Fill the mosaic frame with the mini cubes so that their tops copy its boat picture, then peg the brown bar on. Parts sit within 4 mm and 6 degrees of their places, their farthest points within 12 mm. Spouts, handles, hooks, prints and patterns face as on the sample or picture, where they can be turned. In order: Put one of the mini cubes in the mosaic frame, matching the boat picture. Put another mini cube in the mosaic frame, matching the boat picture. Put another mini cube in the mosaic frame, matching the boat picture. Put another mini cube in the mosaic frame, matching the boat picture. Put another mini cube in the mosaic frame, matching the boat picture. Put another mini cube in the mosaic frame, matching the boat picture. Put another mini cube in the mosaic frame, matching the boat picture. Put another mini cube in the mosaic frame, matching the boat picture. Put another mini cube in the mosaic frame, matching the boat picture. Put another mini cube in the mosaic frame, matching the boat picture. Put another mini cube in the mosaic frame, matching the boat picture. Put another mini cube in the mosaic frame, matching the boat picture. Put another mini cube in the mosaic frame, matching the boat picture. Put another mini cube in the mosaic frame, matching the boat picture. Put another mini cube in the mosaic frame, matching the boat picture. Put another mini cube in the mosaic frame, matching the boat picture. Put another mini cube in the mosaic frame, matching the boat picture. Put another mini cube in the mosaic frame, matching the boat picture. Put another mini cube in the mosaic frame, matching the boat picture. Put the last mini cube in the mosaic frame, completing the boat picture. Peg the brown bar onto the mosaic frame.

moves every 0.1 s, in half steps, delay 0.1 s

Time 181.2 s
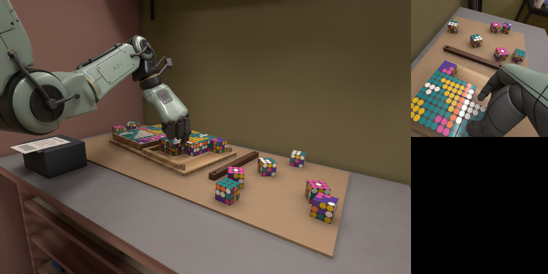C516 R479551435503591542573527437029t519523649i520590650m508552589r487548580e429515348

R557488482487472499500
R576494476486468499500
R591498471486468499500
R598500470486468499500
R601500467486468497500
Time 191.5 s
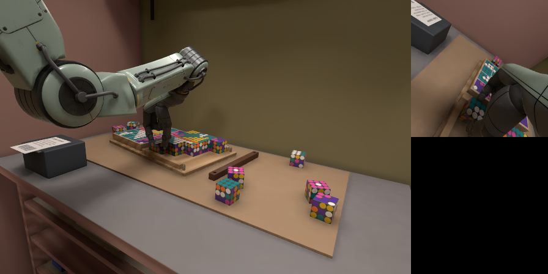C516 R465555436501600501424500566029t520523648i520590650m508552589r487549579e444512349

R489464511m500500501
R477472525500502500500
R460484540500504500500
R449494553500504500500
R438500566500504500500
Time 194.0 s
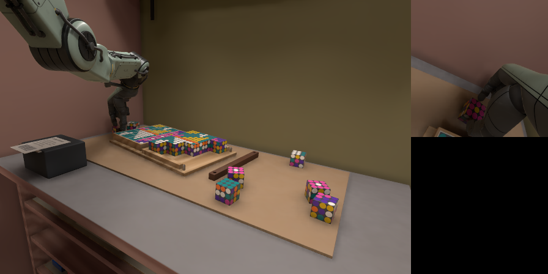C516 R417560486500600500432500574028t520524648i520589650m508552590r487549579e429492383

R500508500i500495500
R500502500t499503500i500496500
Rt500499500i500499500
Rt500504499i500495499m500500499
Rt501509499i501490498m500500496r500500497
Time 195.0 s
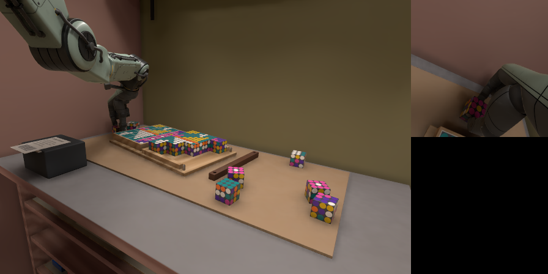C516 R417560486500600500433500574020t520529648i520582650m508552583r487549574e429492383

R500460500
R500454500m500500496r500501497
R501452496
R512452492500510500500m500501497r500501497
R528456483500522500500
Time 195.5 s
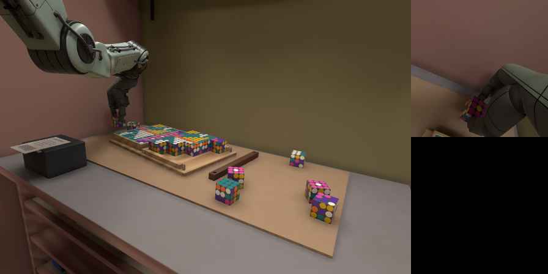C516 R417549486500600500434500575020t520529648i520582650m508552577r487550570e429493382

R546474471498530499500m500502499r500501498
R560490461498536499500
R574498454499538502500
R583500449500538500500
R586502446498536499500
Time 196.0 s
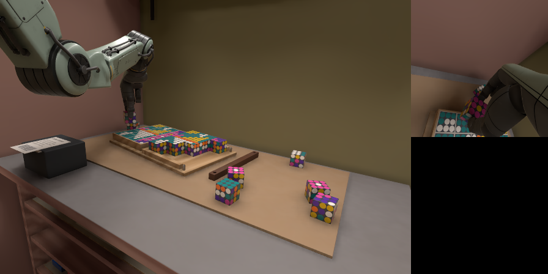C516 R433544476500600500460499592021t520529648i520582650m508554576r487551568e431503369

R586502446498536499500
R588502447500538500500
R588502447498538499500
R588500447498536499500
R588500447499536497500
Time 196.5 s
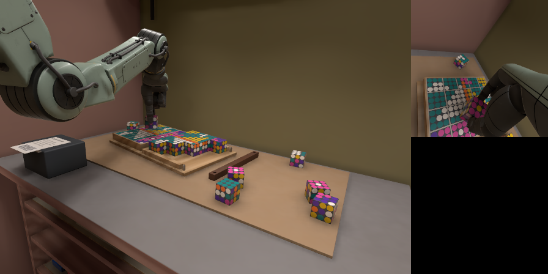C516 R457544461499600500495500600021t520529648i520582650m508555576r487551568e435511355

R586502446499538497500
R586502446498538499500
R588500447498536499500
R588500447498536499500
R588500447499538497500
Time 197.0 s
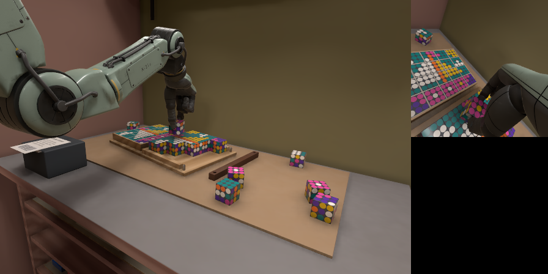C516 R481544446499600500530500595021t520529648i520582650m508555576r487551568e437515345

R585500448499538497500
R571502455500536500500
R556504466500534500500
R539510479499528497500
R522514487499520497500
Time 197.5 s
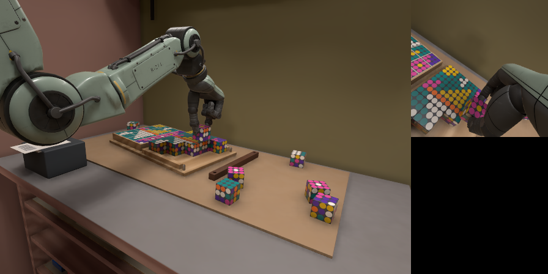C516 R501545434499600501561500580021t520529648i520582650m508555576r487551568e440516340

R509510493
hold
R500500500498500499500
hold
R499502502
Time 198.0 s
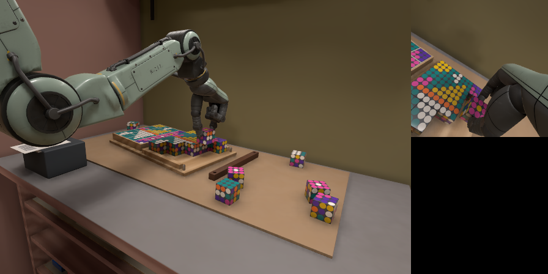C516 R503546432500600500566500575021t520529648i520582650m508555576r487551568e439516340

R498514499500502500500
R498526499500504500500
R500534500t502513498r500501500
R500534500
R498532499
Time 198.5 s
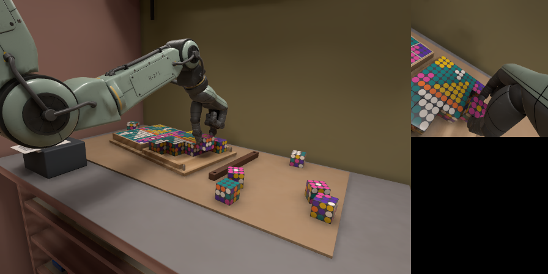C516 R503552432500600500567501574021t520529649i520582650m508555576r487551568e438517339

R497526501t501510498i501491498
R497518503t500503499i500497499
R497512503t500499500i500501500
hold
R500504500t500499500
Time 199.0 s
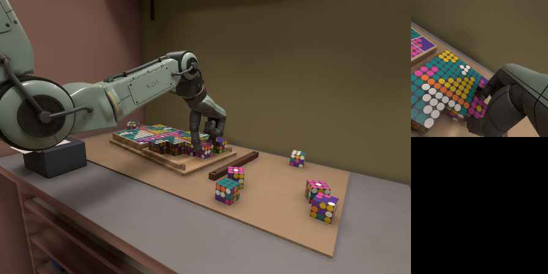C516 R502558433500600500567500574023t520527649i520584650m508555576r487552568e437517338

Rt500499500i500501500
R500500500503500499500t500497500i500503500
R497496497513498490500t500495500i500506500m500499504r500498503
R494492493521498478500t500497500i500504500m500498508r500499506
R492492493527498476500m500498509r500499506
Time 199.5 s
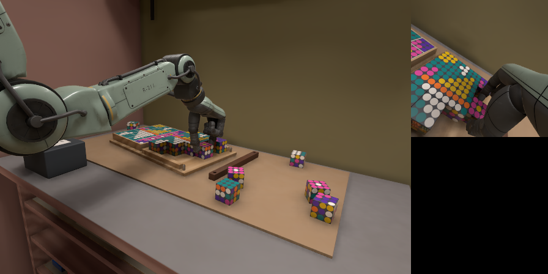C516 R502558433505600506566492575029t520523649i520589650m508554579r487550570e436518335

R494494493529498475500m500500507r500499507
R500498496529500475500m500500505r500499505
R502500501526500478500r500499504
R511500511516500487500m500500502
R518500520t499500500
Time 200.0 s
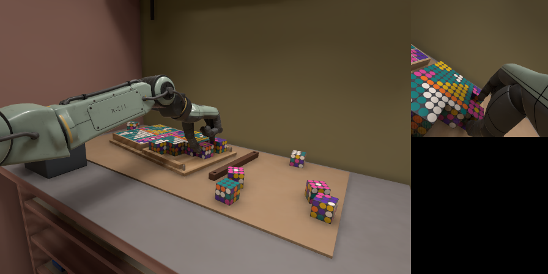C516 R502556433526592529560461570029t520522649i520589650m508552588r487549579e426522321

R521500523r500500501
R518502520
R512498513
R506500507
R503500503
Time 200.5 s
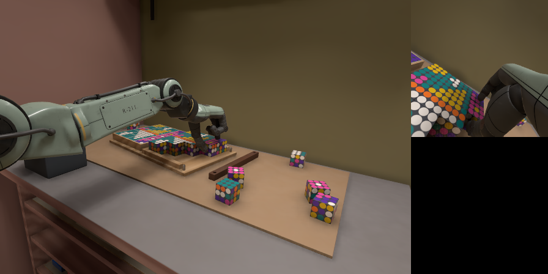C516 R507556438526592530560460569030t519522649i520589650m508552589r487549580e429521325

hold
hold
R498494499497500503500
R497486497491500507500
R500472500483500515500
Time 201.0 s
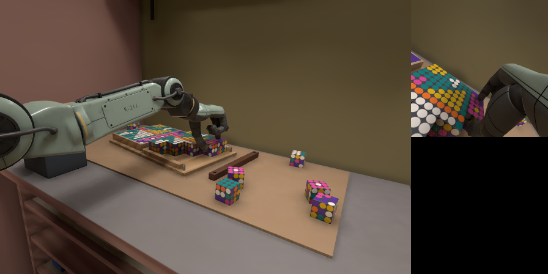C516 R507556438525592529561462570030t519522649i520589650m508552589r487549580e429521326

R506464502478500517500
R516466502481498510500
R530476499486496503500
R553488495487496499500
R573496494486496497500
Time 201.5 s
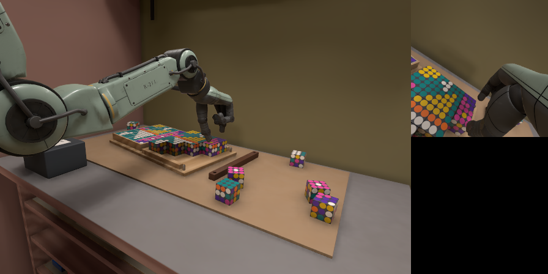C516 R511548437517598514562479575030t519522649i520589650m508552589r487549580e436518335

R589500492485494494500
R598500491485494494500
R602498491485494494500
R602498491487494495500
R602498491487494495500
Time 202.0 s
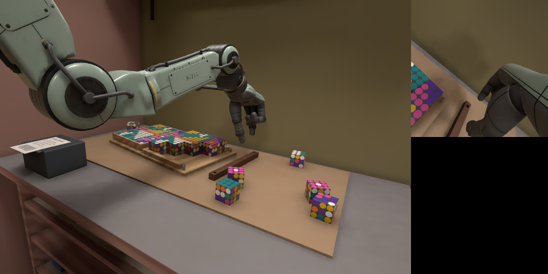C516 R537548435520598501557487581030t519522649i520589650m508552589r487549580e451511345

R601500490485494494500
R602500491486492492500
R598504491488492493500
R582514494488492493500
R564526495488494491500
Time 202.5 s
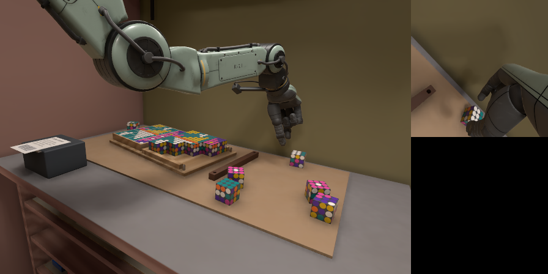C516 R565549431525596490551496586030t519522649i520589650m508552589r487549580e471497354

R544528498490494492500
R527522498491496494500
R512512498
hold
hold
